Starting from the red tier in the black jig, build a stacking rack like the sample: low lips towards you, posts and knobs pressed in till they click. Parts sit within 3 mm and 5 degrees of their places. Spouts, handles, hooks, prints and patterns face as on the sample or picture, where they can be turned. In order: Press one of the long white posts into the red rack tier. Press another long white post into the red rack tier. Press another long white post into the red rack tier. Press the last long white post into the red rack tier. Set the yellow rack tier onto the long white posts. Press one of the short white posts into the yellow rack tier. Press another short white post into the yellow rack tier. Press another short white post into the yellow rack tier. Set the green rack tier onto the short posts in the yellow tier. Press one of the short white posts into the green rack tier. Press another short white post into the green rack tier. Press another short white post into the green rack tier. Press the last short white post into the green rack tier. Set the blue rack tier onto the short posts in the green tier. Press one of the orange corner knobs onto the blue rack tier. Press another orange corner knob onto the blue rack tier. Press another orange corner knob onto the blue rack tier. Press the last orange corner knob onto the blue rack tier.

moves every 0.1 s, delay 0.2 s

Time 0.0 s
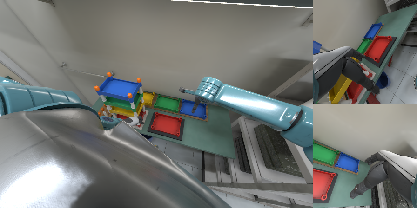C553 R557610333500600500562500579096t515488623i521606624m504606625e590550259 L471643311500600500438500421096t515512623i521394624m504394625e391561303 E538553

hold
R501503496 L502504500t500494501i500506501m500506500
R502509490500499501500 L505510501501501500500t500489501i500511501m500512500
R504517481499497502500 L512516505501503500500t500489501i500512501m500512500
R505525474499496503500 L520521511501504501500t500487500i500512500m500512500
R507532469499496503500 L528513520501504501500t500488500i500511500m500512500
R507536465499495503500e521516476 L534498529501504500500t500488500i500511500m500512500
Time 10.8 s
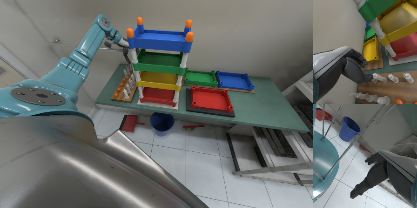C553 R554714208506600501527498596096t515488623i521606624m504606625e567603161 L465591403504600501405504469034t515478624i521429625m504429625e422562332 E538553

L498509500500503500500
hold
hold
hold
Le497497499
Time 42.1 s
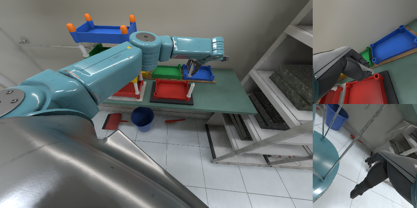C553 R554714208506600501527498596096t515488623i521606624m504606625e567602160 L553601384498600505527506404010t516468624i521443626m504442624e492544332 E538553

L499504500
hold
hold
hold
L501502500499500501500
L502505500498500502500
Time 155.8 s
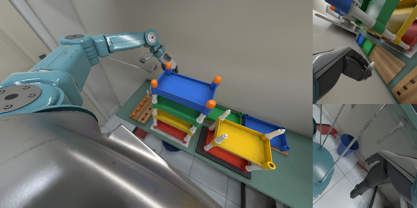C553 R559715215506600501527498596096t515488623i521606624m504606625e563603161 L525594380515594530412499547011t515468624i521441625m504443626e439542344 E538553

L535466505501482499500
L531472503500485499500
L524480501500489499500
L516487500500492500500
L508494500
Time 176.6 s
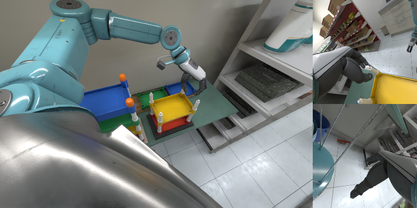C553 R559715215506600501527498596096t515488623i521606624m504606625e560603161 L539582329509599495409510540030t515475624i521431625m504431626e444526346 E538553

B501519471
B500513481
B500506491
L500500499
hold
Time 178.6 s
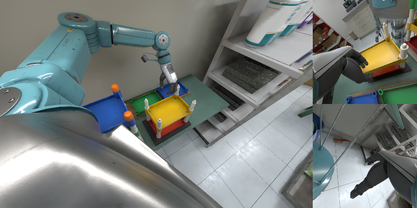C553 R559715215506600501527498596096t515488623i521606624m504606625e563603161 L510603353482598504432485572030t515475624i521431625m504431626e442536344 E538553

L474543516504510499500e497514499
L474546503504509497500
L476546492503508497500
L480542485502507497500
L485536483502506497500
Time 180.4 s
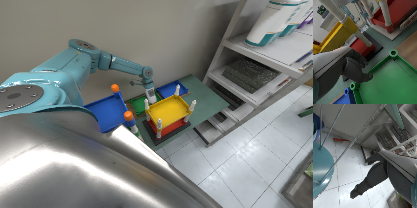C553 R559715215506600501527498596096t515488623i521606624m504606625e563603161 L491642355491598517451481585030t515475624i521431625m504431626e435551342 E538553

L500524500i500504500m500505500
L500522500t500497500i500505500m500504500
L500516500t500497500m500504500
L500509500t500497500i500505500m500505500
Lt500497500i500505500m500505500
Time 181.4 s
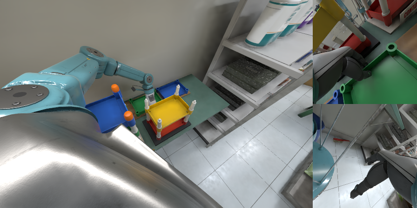C553 R559715215506600501527498596096t515488623i521606624m504606625e563603161 L491653355491598517451481585007t515466624i521444626m504445626e440557341 E538553

Lt500496501i500504500
L500499500t500496500i500501499
L500494500t501491497i499508497m500504499
L500489500t503472486i498521490m500511495
L500482500t507457472i497532481m501516491
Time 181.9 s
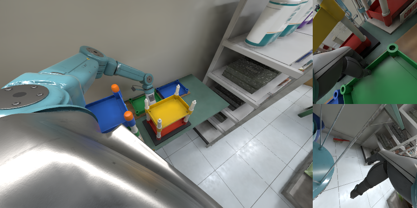C553 R559715215506600501527498596096t515488623i521606624m504606625e563603161 L491653355491598517451481585003t515463625i521447626m504443626e440556341 E538553

L500478500t508454467i497535477m501515491
L500479500t508453467i496535477m500515491e495487502
L500484500
L501491500
hold
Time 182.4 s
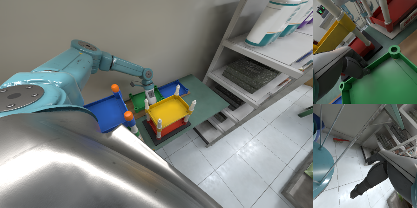C553 R559715215506600501527498596096t515488623i521606624m504606625e563603161 L491643355491598516451481585000t515460623i521449625m504448624e436551342 E538553

L500499500
hold
L500498500
L500490500
L501480501
L503469502
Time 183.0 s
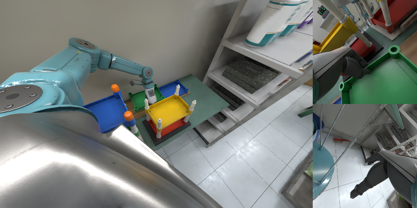C553 R559715215506600501527498596096t515488623i521606624m504606625e563603161 L491641355491598516451481585000t514460623i521450625m503448624e435549342 E538553

L506460502500499501500
L510452503500498501500e496479501
L515448505500496500500e499479501
L520448506500494500500e504480502
L524450506500493501500e510482503
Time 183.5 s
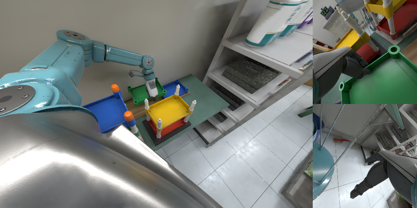C553 R559715215506600501527498596096t515488623i521606624m504606625e563603161 L493624356490598516450481585000t515460623i521450625m503448624e432542342 E538553

L530452507501491501500e516483504
L533454506501488500500e519482504
L533460504500484500500e518482503
L531467501500482500500e517484502
L527475498500481500500e511487500
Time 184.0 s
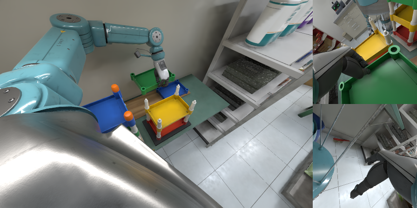C553 R559715215506600501527498596096t515488623i521606624m504606625e563603161 L507598359488598515438481576000t514460623i521450625m503448624e438533343 E538553

L521481495500481500500
L516487493500480500500
L512491493500480500500
L509494492500481500500
L507495491500481500500
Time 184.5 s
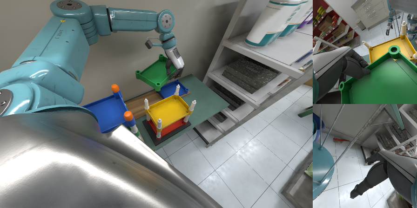C553 R559715215506600501527498596096t515488623i521606624m504606625e563603161 L520584357483598508414481547000t514460623i521450625m503448624e443525343 E538553

L506496491500481499500e494490497
L504497492500481499500
L503498492500480500500
L502499492500480500500
L501500493500481500500
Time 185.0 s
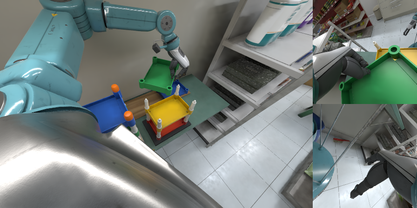C553 R559715215506600501527498596096t515488623i521606624m504606625e563603161 L524582352482598502403482514000t514460623i521450625m503448624e440521342 E538553

L499500494500481500500
L499500494500480500500
L499500494500480499500
L498500495500481500500e498493498
L497500495500481500500e500493498
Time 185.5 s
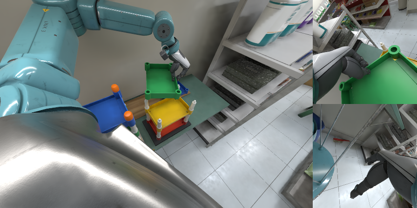C553 R559715215506600501527498596096t515488623i521606624m504606625e563603161 L524583348483598496404482478000t514460623i521450625m503448624e437518341 E538553

L497501495500481500500e500493498
L497501496500480500500e500496499
L497500497500480500500e501495499
L496500497500481500500
L495501497500481500500i496535476m502515492
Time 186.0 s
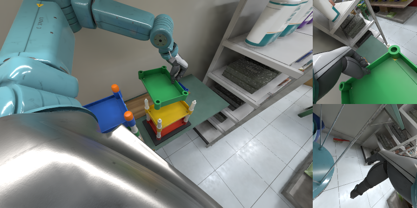C553 R559715215506600501527498596096t515488623i521606624m504606625e563603161 L522583346486599491416483449000t514460623i521450625m503448624e437516340 E538553

L495501497500480499500
L495501498500480499500
L495500499500480500500e507493499
L495501498500481500500
L495501498500481500500
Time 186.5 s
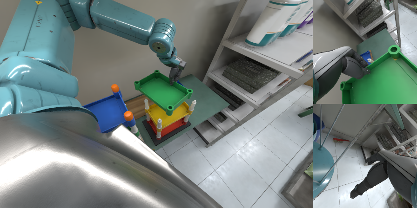C553 R559715215506600501527498596096t515488623i521606624m504606625e563603161 L520584345492599487442485420000t515460623i521450625m504448624e439514340 E538553

L495501499500481500500
L495500499500481500500
L494500499500480500500
L494501499500480500500
L494502499500481500500e510495500
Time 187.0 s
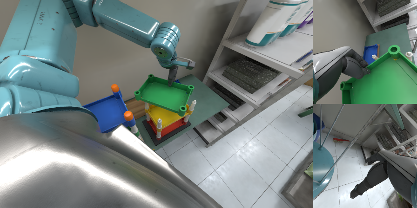C553 R559715215506600501527498596096t515488623i521606624m504606625e563603161 L517584344498599486473485405000t515460623i521450625m504448624e442512340 E538553

L494502500501481501500t510454467
L494501500501481501500
L494502499500481500500
L494502500500481500500
L493502500500480500500
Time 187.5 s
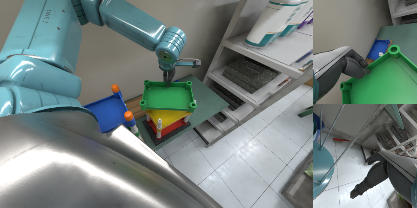C553 R559715215506600501527498596096t515488623i521606624m504606625e563603161 L515585344502599487505487401000t515460623i521450625m504448624e447511340 E538553

L493502500501480500500
L493503500501481500500e510497499
L494503501500483500500
L495503501500485500500
L496505500500489500500
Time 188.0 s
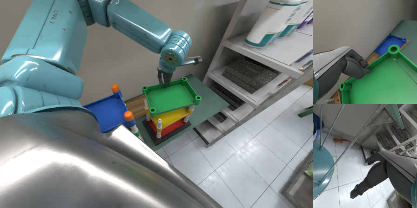C553 R559715215506600501527498596096t515488623i521606624m504606625e563603161 L511587344507599490543488411000t515460623i521450625m504448624e452511340 E538553

L497506500500493500500
hold
L500501500499499500500
hold
L500499500500500500500
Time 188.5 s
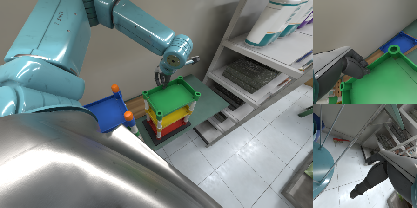C553 R559715215506600501527498596096t515488623i521606624m504606625e563603161 L509589344508599492556488418000t515460623i521450625m504448624e454512341 E538553

L500499500
hold
L500500499
L500501498499499501500
L500502498
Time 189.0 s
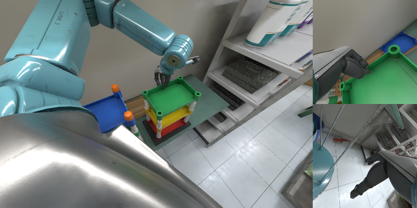C553 R559715215506600501527498596096t515488623i521606624m504606625e563603161 L509589344508599492556488418000t515460623i521450625m504448624e454512341 E538553

L500502499
L500503499
L500506500
L500508500
L500508500
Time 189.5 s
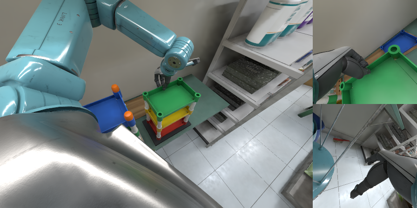C553 R559715215506600501527498596096t515488623i521606624m504606625e563603161 L509591344507599491557488419000t515460623i521450625m504448624e455513341 E538553

L500507500
L500506500
hold
hold
L500500500t507462478i497528484m501511495
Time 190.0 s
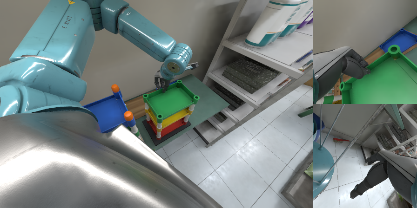C553 R559715215506600501527498596096t515488623i521606624m504606625e563603161 L509595344507599491557489419000t515460623i521450625m504448624e456515342 E538553

Lt502486495i499510496m500504498
Lt500501500i500499500m500499500
Lt500501500i500499500
L500501500500500501500t500501500i500498500m500498500
Lt500501500i500498500m500498500
Lt500505499i500493499m500494500
Lt500512500i500485499m500488500
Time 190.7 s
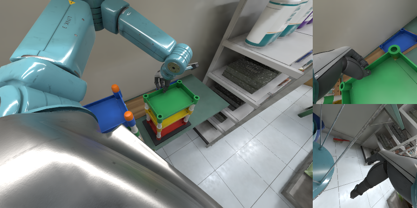C553 R559715215506600501527498596096t515488623i521606624m504606625e563603161 L509595344506599491557489418003t515463624i521447626m504445624e457515342 E538553

Lt500515500i500483499m500484500
Lt500511501i500487501m500489501
Li500494501m500494501
Lt500501500
hold
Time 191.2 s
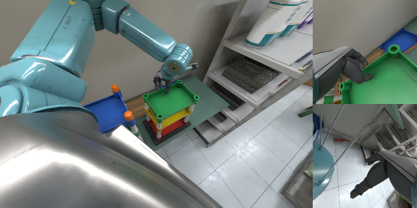C553 R559715215506600501527498596096t515488623i521606624m504606625e563603161 L509595344506599491557489419033t515477624i521429625m504430625e457515342 E538553

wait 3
L500498500
L500493500
L500486500
L500478500
L502474500
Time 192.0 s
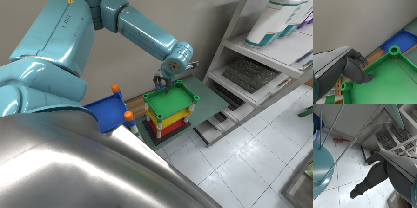C553 R559715215506600501527498596096t515488623i521606624m504606625e563603161 L509593344507599491557489419034t515477624i521429626m504429625e456514342 E538553

L512476504499505499500e500487495
L523482509497510498500
L533487512496515498500
L538491515496518498500
L539493516497519498500
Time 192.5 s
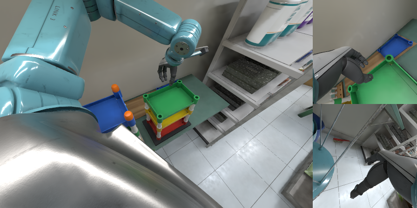C553 R559715215506600501527498596096t515488623i521606624m504606625e563603161 L518581347507599486546485412034t515477624i521429626m504429625e457509340 E538553

L537493515497519498500
L535491515498520499500e517500498
L532491515498520499500
L530490515499520499500
L529490514499520499500
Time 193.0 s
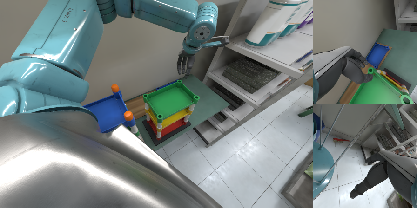C553 R559715215506600501527498596096t515488623i521606624m504606625e563603161 L537576354503598479511479403034t515477624i521429626m504429625e467510339 E538553

L527491514500520500500
L525491514500520500500
L522492514500520500500
L520492513501520499500
L518495513501520499500
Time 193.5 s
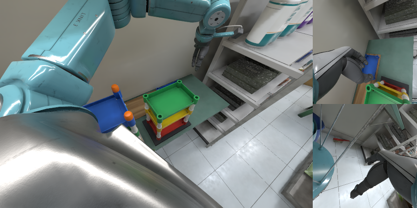C553 R559715215506600501527498596096t515488623i521606624m504606625e563603161 L550572361495597478479477405034t515477624i521429626m504429625e473512339 E538553

L516496513501520499500e510506499
L513499513502520499500e507504499
L511501513502519499500
L508504513502519498500
L506507512502520498500
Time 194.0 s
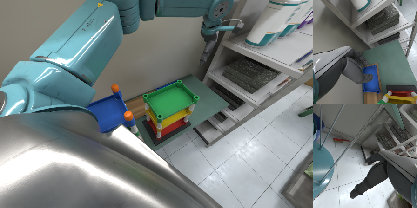C553 R559715215506600501527498596096t515488623i521606624m504606625e563603161 L559570369489598483443480420034t515477624i521429626m504429625e480516338 E538553

L503509512502520498500
L501510512502519498500
L500511511502517497500
L499512510502515497500
L498511507502512498500
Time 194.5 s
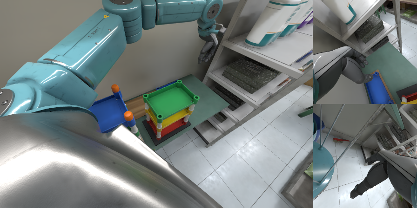C553 R559715215506600501527498596096t515488623i521606624m504606625e563603161 L561574375488599490420484442034t515477624i521429626m504429625e479522339 E538553

L498508505501508499500
L499504503500504499500
hold
hold
B500499501
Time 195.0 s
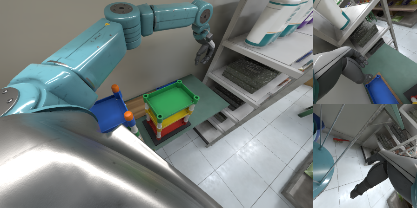C553 R559715215506600501527498596096t515488623i521606624m504606625e563603161 L560578378490599494411488455034t515477624i521429626m504429625e478528341 E538553

B500498506
B499496516
B497493527
B496490538
B496487548
L500500499 B496484557
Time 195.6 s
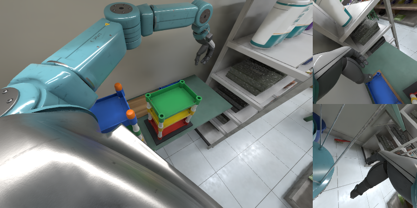C553 R559715215506600501527498596096t515488623i521606624m504606625e564603161 L560578378490599494411488455034t515477624i521429626m504429625e476528340 E538553

B496482564
B495481569
B495480573
B494480576
B494480577
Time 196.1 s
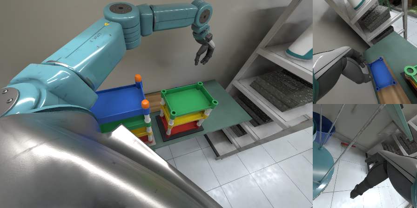C553 R559715215506600501527498596096t515488623i521606624m504606625e565603162 L560578378490599494411488455034t515477624i521429626m504429625e475528339 E538553

B495480575
B495480572
B495481568
B495483563
B496485555
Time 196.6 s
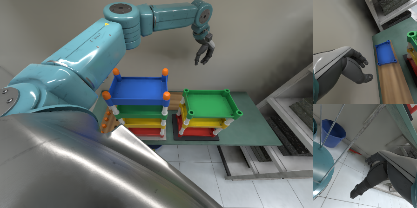C553 R559715215506600501527498596096t515488623i521606624m504606625e563603161 L560578378490599494411488455034t515477624i521429626m504429625e478528341 E538553

B497488546
B497490536
B498493526
B499496515
hold
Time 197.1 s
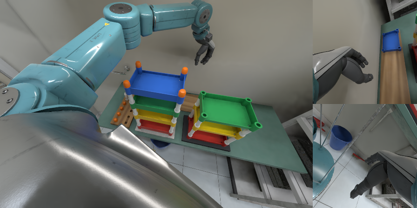C553 R559715215506600501527498596096t515488623i521606624m504606625e563603161 L560578378490599494411488455034t515477624i521429626m504429625e478528341 E538553

hold
hold
hold
L495498502500502498500
L490497506500505496500
